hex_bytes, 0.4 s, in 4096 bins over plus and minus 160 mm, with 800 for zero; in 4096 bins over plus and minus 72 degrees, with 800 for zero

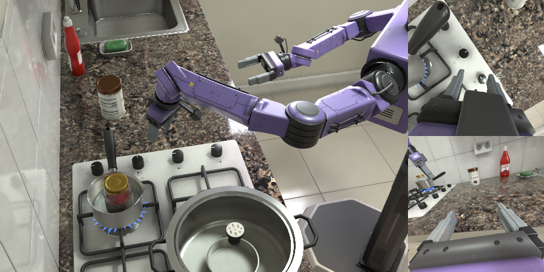R 150 983 1349, -95 14 -29, -29 0 96, 94. L -126 910 974, -23 96 15, 55 0 84, 54. Camera 1048, 0 69 72, 100 0 0

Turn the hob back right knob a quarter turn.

8008008008008008000037D883579780B7F07E36BF
